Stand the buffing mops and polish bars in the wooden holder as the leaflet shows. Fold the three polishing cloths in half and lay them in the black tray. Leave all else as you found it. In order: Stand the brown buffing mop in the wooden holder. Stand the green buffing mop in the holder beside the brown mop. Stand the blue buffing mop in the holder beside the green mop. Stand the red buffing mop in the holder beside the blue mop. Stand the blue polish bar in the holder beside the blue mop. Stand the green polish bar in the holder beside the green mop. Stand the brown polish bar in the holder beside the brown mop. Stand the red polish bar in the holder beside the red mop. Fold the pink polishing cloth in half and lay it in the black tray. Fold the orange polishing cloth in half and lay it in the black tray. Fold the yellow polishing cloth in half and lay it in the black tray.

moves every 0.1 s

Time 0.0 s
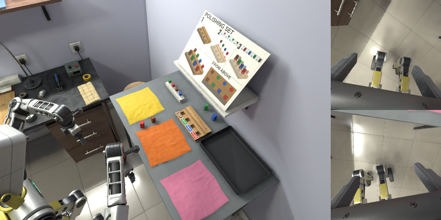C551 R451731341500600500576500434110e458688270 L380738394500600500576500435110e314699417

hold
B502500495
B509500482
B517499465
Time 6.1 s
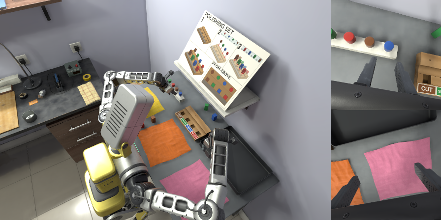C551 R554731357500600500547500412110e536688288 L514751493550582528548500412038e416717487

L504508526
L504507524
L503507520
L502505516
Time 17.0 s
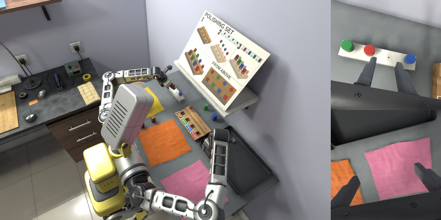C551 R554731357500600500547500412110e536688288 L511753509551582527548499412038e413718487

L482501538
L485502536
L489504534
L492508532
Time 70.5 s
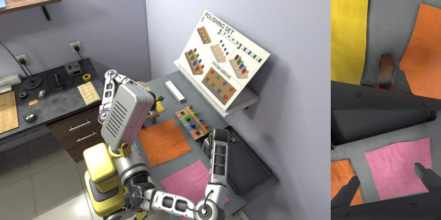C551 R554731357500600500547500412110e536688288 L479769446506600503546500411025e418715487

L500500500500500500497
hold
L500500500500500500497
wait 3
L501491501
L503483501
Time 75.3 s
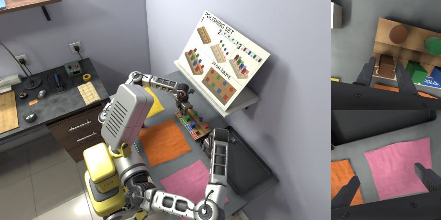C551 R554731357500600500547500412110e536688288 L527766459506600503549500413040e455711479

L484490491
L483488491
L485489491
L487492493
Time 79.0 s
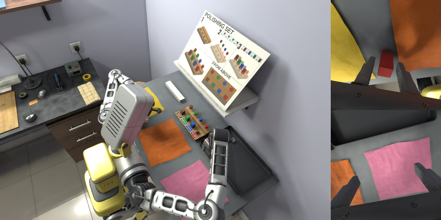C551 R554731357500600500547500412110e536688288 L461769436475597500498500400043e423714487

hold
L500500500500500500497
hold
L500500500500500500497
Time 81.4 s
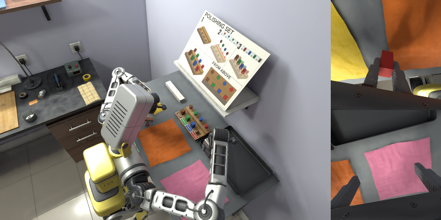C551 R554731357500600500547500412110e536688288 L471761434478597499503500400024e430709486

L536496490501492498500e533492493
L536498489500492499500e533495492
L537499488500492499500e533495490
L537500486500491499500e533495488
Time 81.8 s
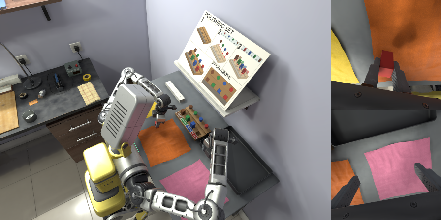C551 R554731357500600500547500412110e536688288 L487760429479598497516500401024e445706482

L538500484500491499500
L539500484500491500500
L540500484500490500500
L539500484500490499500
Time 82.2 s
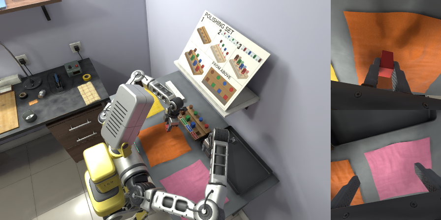C551 R554731357500600500547500412110e536688288 L504760422479598494530500405024e460705475

L539499486500491499500
L539499488500492499500
L538500490500493500500
L537500492500493500500e523499478
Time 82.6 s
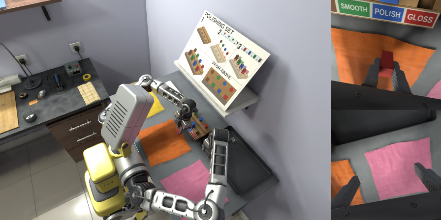C551 R554731357500600500547500412110e536688288 L521760417480598491541500409024e472706465

L536500495500495500500e520499478
L535500498500496499500
L534501501499497500500
L533501503499498501500
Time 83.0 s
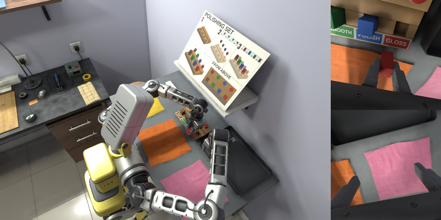C551 R554731357500600500547500412110e536688288 L535760416480598490546500411024e482707455

L531501504499498502500
L527502505
L522505507499499500500
L518506508
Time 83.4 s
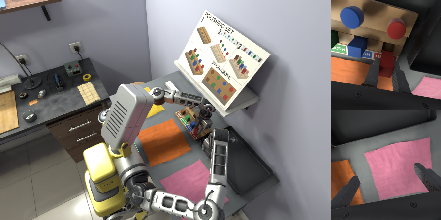C551 R554731357500600500547500412110e536688288 L546761418478597488548500412024e489710444

L511504506
hold
hold
hold
L500501500
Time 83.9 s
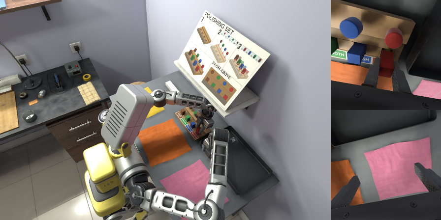C551 R554731357500600500547500412110e536688288 L549762419479597487548499413024e490711441

L500503500
L500504500
L500505500
L500506500
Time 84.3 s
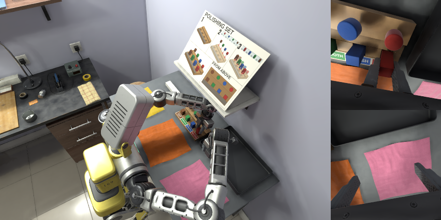C551 R554731357500600500547500412110e536688288 L549764419479597488548499413024e490712442

L500506500
L500506500
L500505500
hold
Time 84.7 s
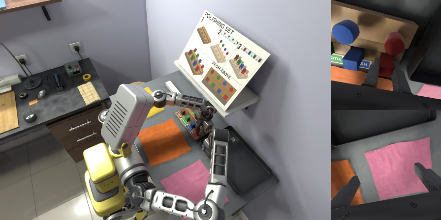C551 R554731357500600500547500412110e536688288 L549766419479597488548499413024e490713442

hold
hold
L500500500500500500516
hold
hold
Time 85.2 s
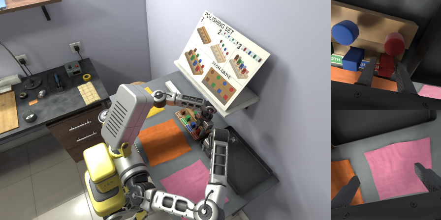C551 R554731357500600500547500412110e536688288 L549766419479597488548499413038e490713442

hold
L497498499501500500500
L494494497501500499500
L491490495502500497500
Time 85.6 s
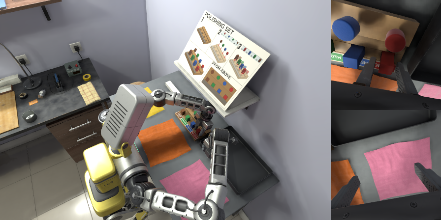C551 R554731357500600500547500412110e536688288 L548766419479597488548500413040e489712444

L488489494503500495500
L486490492503500494500
L485492492503500494500
L484493491504500494500
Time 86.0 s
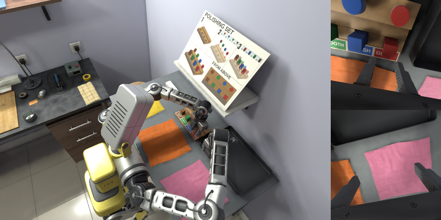C551 R554731357500600500547500412110e536688288 L542761416488599493548500412040e484707452

L483494491504500493500e487487514
L484496492504500493500e488486511
L486498493503500494500
L491499494502500496500
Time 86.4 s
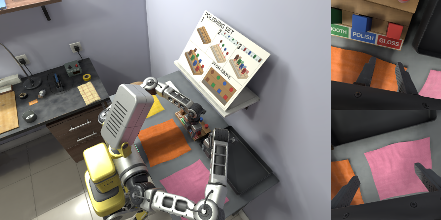C551 R554731357500600500547500412110e536688288 L535759412498600499548500412040e479702457

L496500497
hold
hold
R501500491500504500495 L497500496500497500503
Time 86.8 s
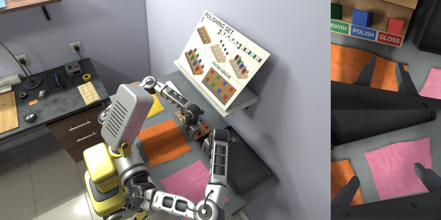C551 R554731357500600500547500412110e536688288 L534759411500600500548500413040e479702457

R502501481500508501489 L495500491500492500504
R503501475500510501500 L494499487499489501500
R503502474500512501493 L493500486499488501500
R503503473500513501500 L492500485499488500500
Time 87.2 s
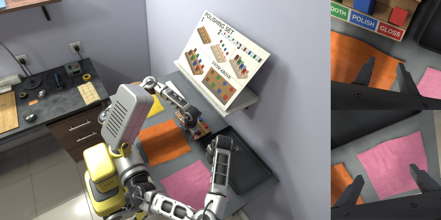C551 R555731347499600501534501406092e533692280 L532759406499600499561500421044e479701456

R503504472499513501493 L492500484499487500504
R503506471499514501500 L493500483499485501500
R503508472500515501493e489511478 L493501482499485501500
R502509472500516501500 L493501481499484501500
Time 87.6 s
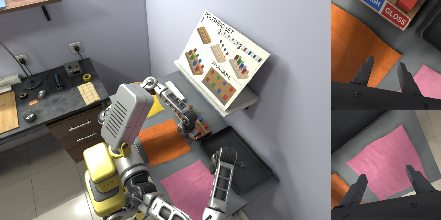C551 R557734335497600501513501401078e529697271 L528759399499600498576499435048e480699453

R501510474500516500494 L492501481499483501504
R501512475500517501500 L493501481500483500500
R500513476499517501494 L494501480500483500500
R499514477499518501500 L494501480499482500500
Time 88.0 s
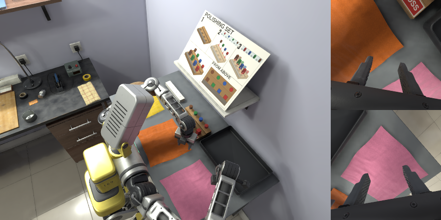C551 R557738325497600501491501400066e525704263 L526760392499600497589499454052e482697449

R499515479500518500496 L495501480499482501503
R499517481500518500500 L495502480499482501500e504492486
R498518483500517501497 L496502479499482500500e504492486
R497518485500517501500 L496502480500482500500
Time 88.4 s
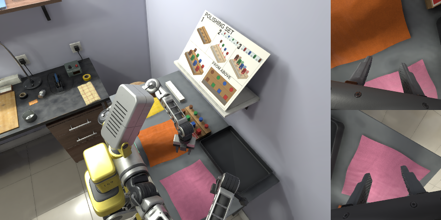C551 R556746315496600502461501408059e520713256 L523761382500600495599500483055e484694444

R497518487500517501500 L497502480500482500500
R497519489500517500500 L498502480499483500500
R496519491500517500497 L498502481499484500500
R495518493500516500500 L498503482500484500500
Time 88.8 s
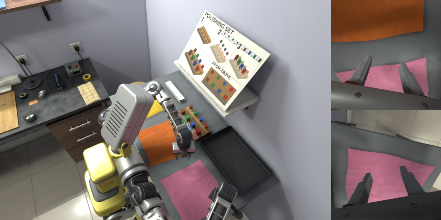C551 R554755310496600503439501421056e516720252 L522761373501600495600500509055e486693437

R496517495500515501500 L499503483500484500500
R496517496500514501500 L499504484500485500500
R495518497500514500500 L500506485500486500500
R494519499500513500500 L500511485500487500500
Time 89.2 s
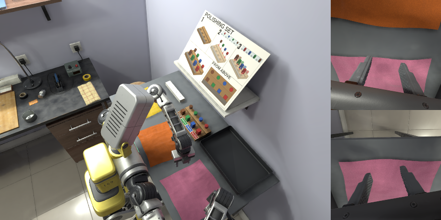C551 R553761309496600504424500435056e512724250 L521763367502600495596500529055e488692431

R495519501500512500500 L501516486500488500500
R495518502500511500500 L501518488499489500500
R496517502500509500500 L501516490499491500500
R497510502500505500500 L501509494500495500500
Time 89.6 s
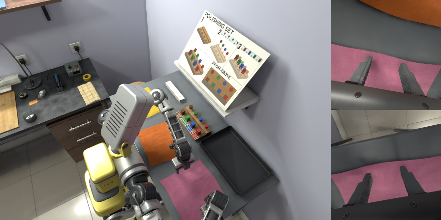C551 R550770309497600505413500450056e510726249 L522770360502600495588500547055e490694425

hold
L500500500
hold
R500501500 L500501500
R500504498 L499504500
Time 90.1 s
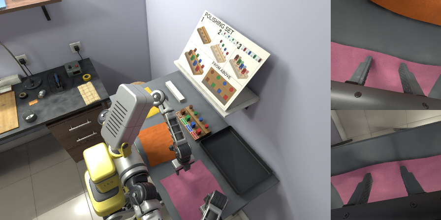C551 R550771309497600505412500452056e509727249 L522771360502600495588500548055e491694424

R500507497 L499507499
R500508498 L499508499
R500507499 L500507500
R500504500 L500505500
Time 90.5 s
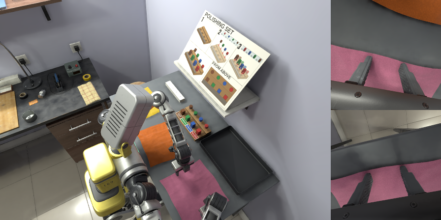C551 R550774308497600505413500452056e508727248 L522774360502600495588500548055e491696424

R500503500 L500503500
hold
L500503500500500500500
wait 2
R500503500500500500493 L500503500500500500493
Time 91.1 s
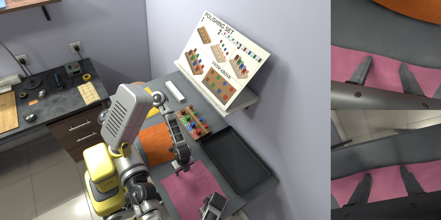C551 R550774308498600505413500451056e508727248 L522774360503600495588500548054e491696424

hold
hold
R500503500500500501497
hold
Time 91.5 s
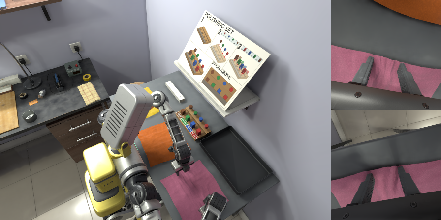C551 R550774308498600504413500451047e509727249 L522774360503600495587500548048e491696424

hold
R500503500500500500493 L500503500500500500493
hold
L500503501500500500497
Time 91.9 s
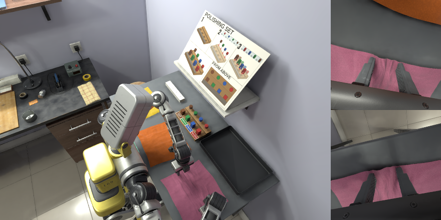C551 R550774308498600504413500451040e509727249 L522774360503600495587500549042e491696424

hold
hold
R500503500501500501493 L500503501500500500493
hold
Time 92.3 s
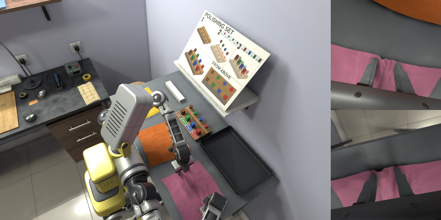C551 R550774308498600505413500451034e509727249 L522774360503600495587500549033e491696424

R500503499500500500497
hold
hold
R500503500500500501493 L500503501501500500493
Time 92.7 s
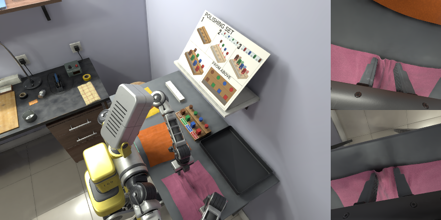C551 R550774308498600505413500451024e508727248 L521774360503600495587500549026e491696424

hold
L500503500501500501497
R500503500500500500497
L501503500500500500500
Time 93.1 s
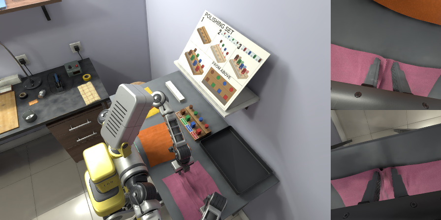C551 R550774308498600504413500451022e509727249 L521774360502600496587500549024e491696424

hold
hold
R500503500500500500493 L501503501500500500493
hold
L501503501500500500497
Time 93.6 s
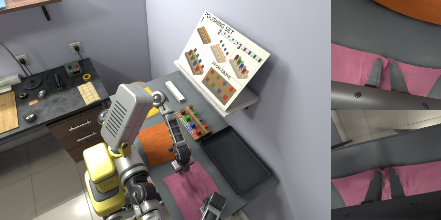C551 R550774308498600504413501451015e508727249 L521774359503600495587500549017e491696424

hold
R500503499500500501494 L501503501500500500494
hold
R500503499500500501497
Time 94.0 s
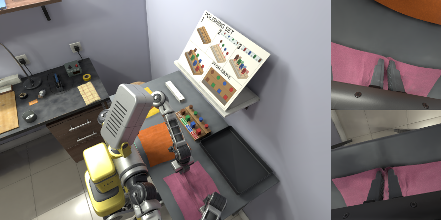C551 R550774309498600504413500451010e509727249 L521774359502600495587500549009e491696424

hold
R500503499500500500504
hold
hold
